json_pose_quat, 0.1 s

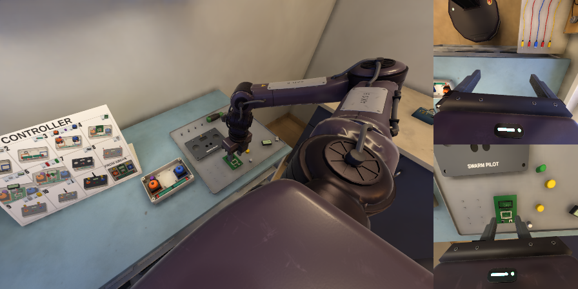R 334 -399 63, 0 1 -100, -16 -99 -1, 40. L 336 278 233, 0 0 -100, 24 97 0, 110. Base. Head -46 52. Camera 105 -55 652, 43 -45 -78, -72 -70 0
{"right": {"position": [0.334, -0.399, 0.063], "rotation": [0.003, -0.997, 0.078, -0.002], "gripper": 0.040}, "left": {"position": [0.336, 0.278, 0.233], "rotation": [0.001, -0.122, -0.993, -0.001], "gripper": 0.110}, "base": [0.000, 0.000, 0.000], "head": [-0.800, 0.900]}

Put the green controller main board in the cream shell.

{"right": {"position": [0.332, -0.402, 0.051], "rotation": [0.003, -0.996, 0.090, -0.001]}, "left": {"position": [0.337, 0.278, 0.232]}}
